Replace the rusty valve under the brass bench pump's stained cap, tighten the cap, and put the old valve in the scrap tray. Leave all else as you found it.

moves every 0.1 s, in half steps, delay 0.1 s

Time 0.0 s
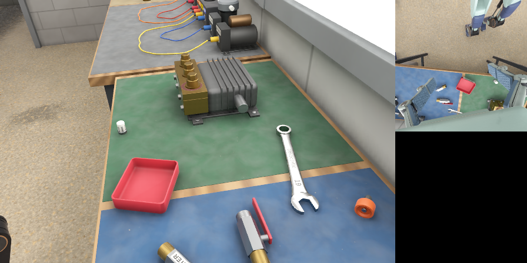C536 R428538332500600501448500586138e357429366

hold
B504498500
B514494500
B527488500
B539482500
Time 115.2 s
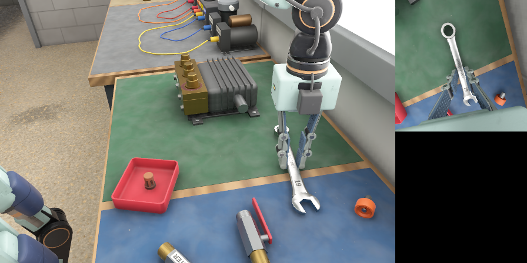C536 R543599366500600500600500496020e466493385

hold
R500500500500500500520
hold
hold
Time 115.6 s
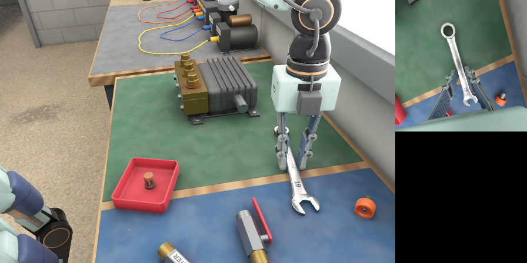C536 R544599366500600500600500496028e466493385

hold
R498498499
R498482499
R500460500
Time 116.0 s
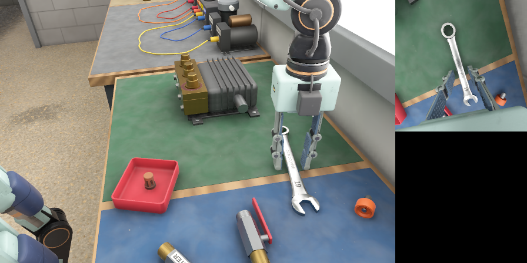C536 R543598366500600500600500496040e466493385

R499430502
R499408502
R500398500
R500400500
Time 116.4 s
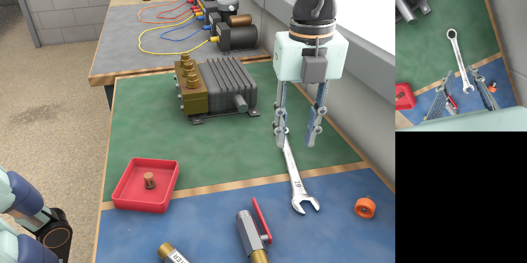C536 R543582366500600500600500496040e463484385

R500422500
R500448500
R500476500
hold
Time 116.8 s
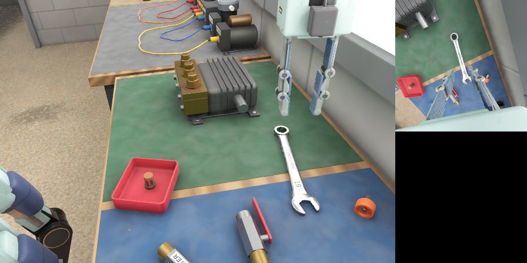C536 R543566366500600500600500496040e460477385

hold
hold
hold
hold
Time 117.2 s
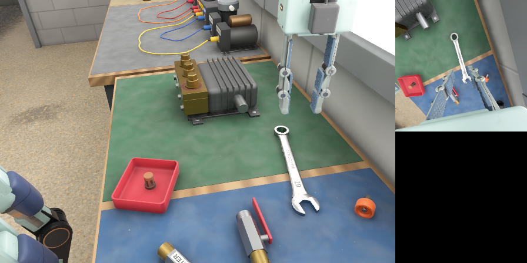C536 R543566366500600500600500496040e460477384

hold
hold
hold
hold
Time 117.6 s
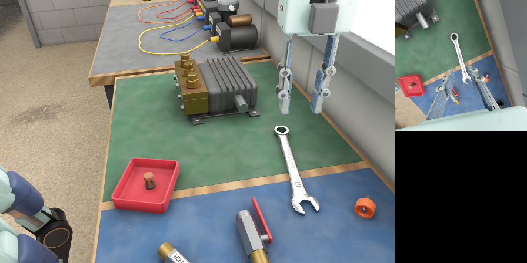C536 R543566366500600500600500496040e460477384

done
